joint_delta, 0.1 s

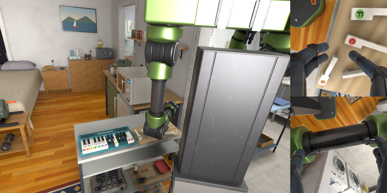R joints -5 77 128 -3 115 2, 274 -200 1612, 0 0 -100, 100 0 0, 126, tips 0 -75 146, 12 74 147, -12 74 147. L joints -14 -4 96 -37 -75 -115, 467 191 928, -2 3 -100, 68 73 0, 37, tips 0 28 145, 12 -26 147, -12 -27 146. Torso joints 815. Base. Camera -619 191 1641, 92 12 -38, 15 -99 6

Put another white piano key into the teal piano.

L441560435528552451501t500500500i500500500m500500500 B500500500
